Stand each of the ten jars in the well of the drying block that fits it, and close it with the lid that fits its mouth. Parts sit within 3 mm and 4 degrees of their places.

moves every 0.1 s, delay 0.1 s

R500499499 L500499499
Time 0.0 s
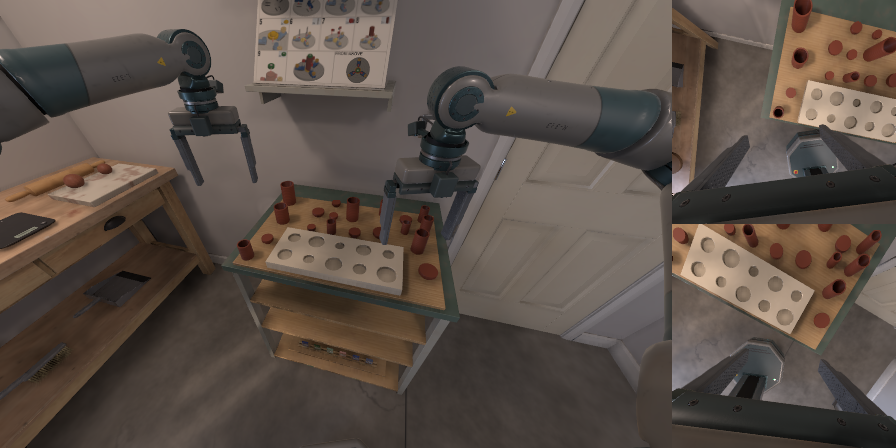C539 R544581339500600500600500509128e625525319 L430570383500600500600500510128e385515312

L500499498
R500499498 L499499497 B501501499
L499499495 B502502498
R499499497500499500500 L498499494500499500500 B503502496
R498499497 L497499492 B504503495
R499499496500498500500 L497499491500498500500 B505504494
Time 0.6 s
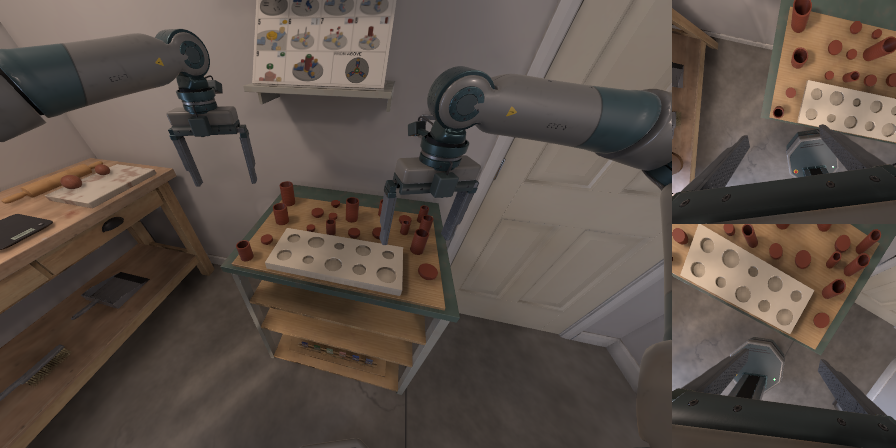C539 R544581339500600500600500510128e625525319 L430570382500600500599500510128e384515311

R499499495 L497499489 B505505493
R498499495500498500500 L495500487500498500500 B506505492
R498499494500498500500 L495499485500498500500 B507506491
R498499494500497500500 L495499484500497500500 B508507490
R499500494 L495499484 B509508489
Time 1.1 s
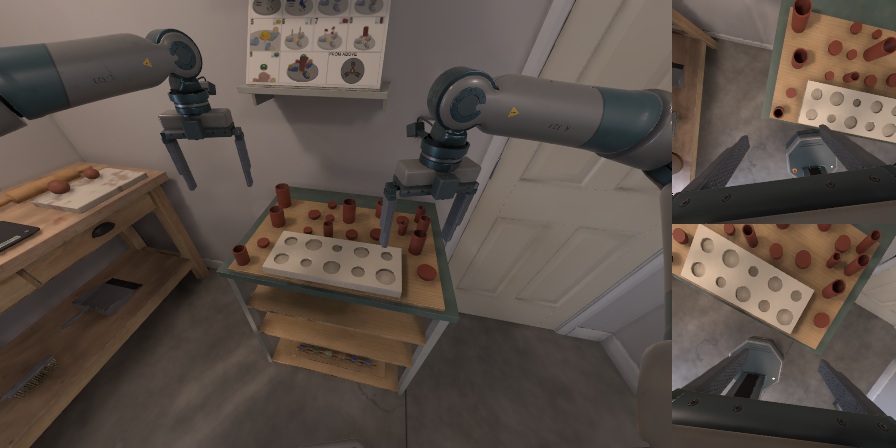C539 R543581337500600500599500513128e625525319 L428570376500600500599500513128e379515308

R499500493500497500500 L495499482500497500500 B510508488
R499499493500497500500 L495499481500497500500 B510509487
R499499493500497500500 L495499479500497500500 B511509487
R498499492500497500500 L495499478500497500500 B511510486
R498499491500496500500 L494499477500496499500 B512510485
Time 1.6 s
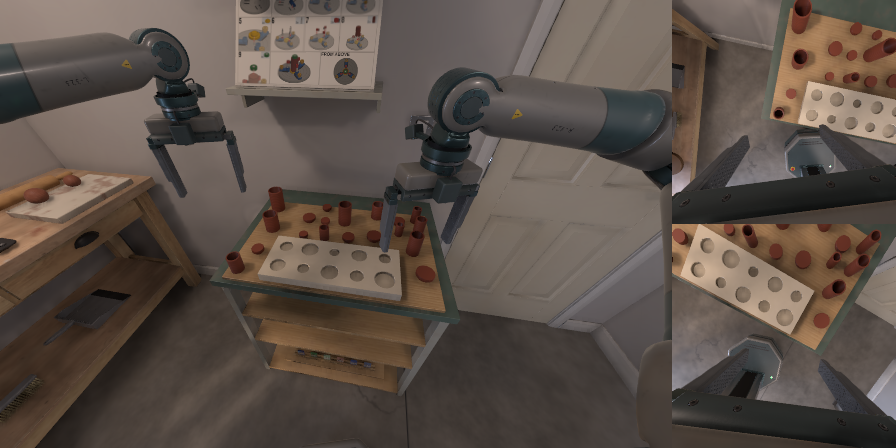C539 R543581334500600500598500517128e625525319 L426570368500600500598500518128e373515302

R498499491500496500500 L495500477499496499500 B512510485
R499499491500496500500 L495499476499496500500e488498487 B513510485
R499499491500496500500 L496499475499497500500e488497486 B513511484
R499499491500496500500 L496499474500496500500 B513511483
R499499491500496500500 L495499474500496500500 B513511483
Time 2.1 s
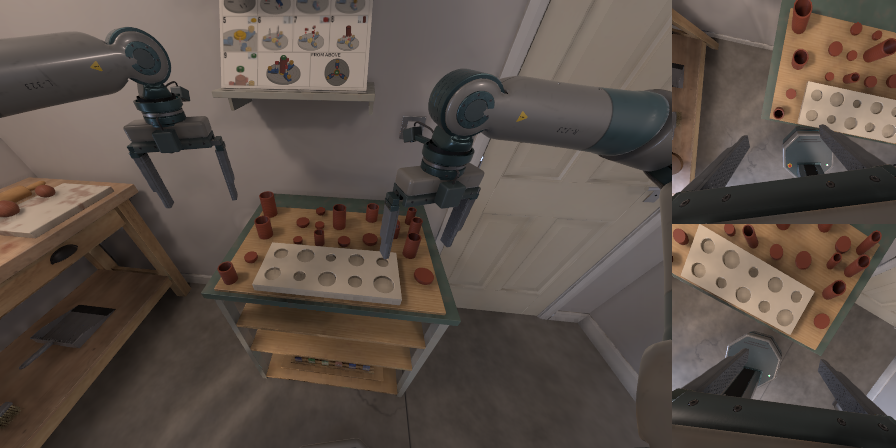C539 R542581331500600500597500523128e625525319 L424571358500600500597500524128e366514296

R499499490500496500500 L495499473500496500500 B514511483
R499500491500496500500 L496499474500496500500 B514512483
R499500491500496500500 L497499474500496500500 B514512483
R499500491500496500500 L497499474499496500500 B513511483
R500499490500496500500 L497499473499496500500 B513511484
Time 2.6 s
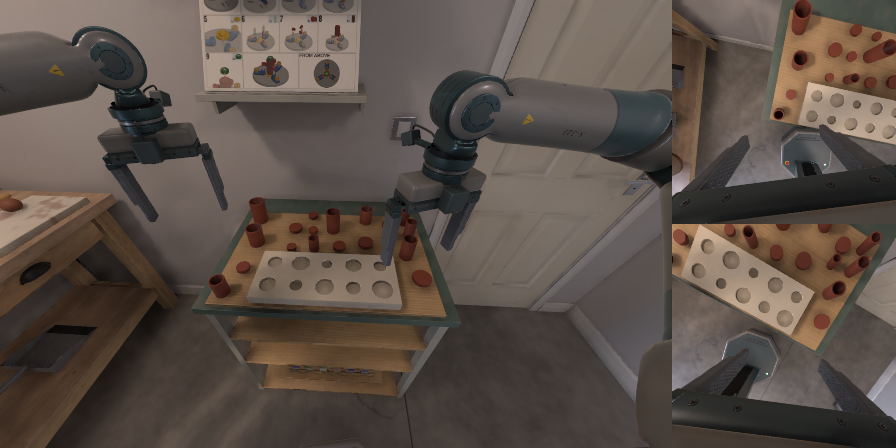C539 R542581327500600500596500530128e625525319 L422571347500600500595500530128e361515289

R501499490500496500500 L498499474499496500500 B513511484
R501499491500497500500 L498499475500496500500e491499486 B513511484
R500499491500497500500 L498499476500496500500e492498487 B512510484
R500499492500496500500 L499499476e492499487 B512510485
R500499491500496500500 L500499476500497499500e492502489 B512510486
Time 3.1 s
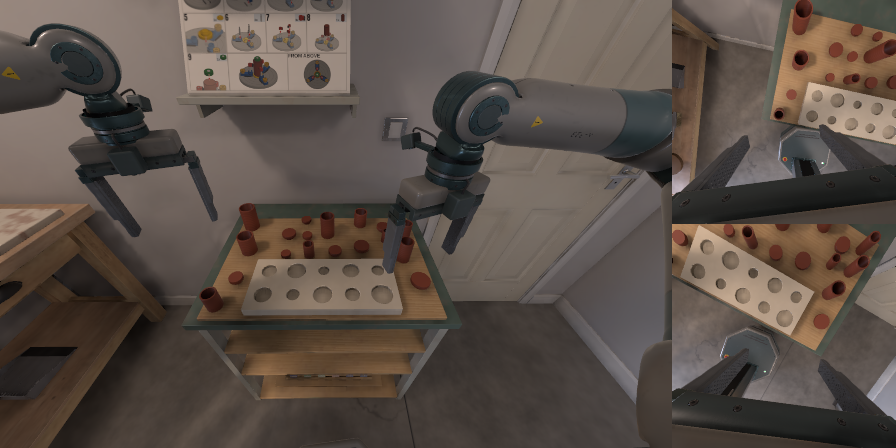C539 R542581324500600500594500535128e625525319 L420571337500600500594500535128e356514283

R500499492500497500500 L500499478500497499500e493501489 B511510486
R500499493500497500500 L499500480499496500500 B510509487
R501499493500497500500 L499499480499497500500 B510508488
R502500493500497500500 L500498481500497500500 B509507489
R501500494500498500500e500497499 L501499483500498500500 B508507489
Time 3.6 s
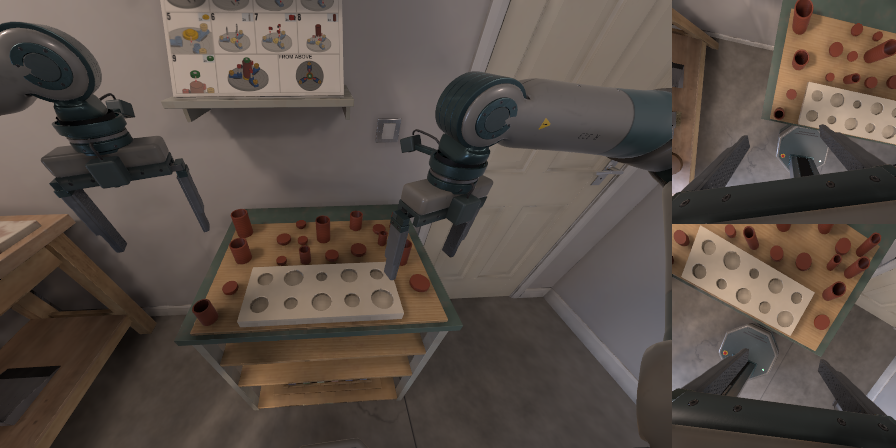C539 R542581321500600500592500539128e626525319 L420570328500600500592500540128e353515277

R501500494500498500500 L501499484500498500500 B507507490
R501499494500498500500 L501499485500498500500 B507506492
R500499495500498500500 L500499487500498500500 B506505493
R500499496 L501499490 B505504494
R501499496500499500500 L501499492500499500500 B504503495
